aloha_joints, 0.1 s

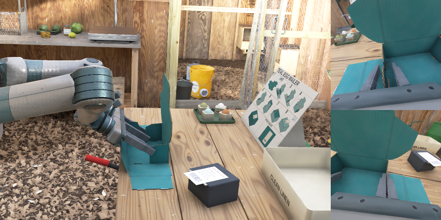R joints 111 24 -125 130 -147 84 -57, 655 -119 905, 85 -5 -53, -6 -100 1, 2. L joints 85 31 -98 126 -156 89 -84, 666 80 877, 84 -6 -55, -7 -100 0, 45. Torso joints 580. Base. Camera 443 -1368 1510, 19 92 -33, 98 -18 5
[1.488, 0.536, -1.708, 2.206, -2.728, 1.555, -1.462, 0.35, 1.935, 0.425, -2.183, 2.270, -2.574, 1.465, -0.987, 0.02, 0.580, 0.000, 0.000, 0.000]

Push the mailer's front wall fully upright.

[1.495, 0.533, -1.698, 2.161, -2.695, 1.514, -1.485, 0.35, 1.932, 0.428, -2.185, 2.259, -2.565, 1.441, -0.999, 0.00, 0.580, 0.000, 0.000, 0.000]
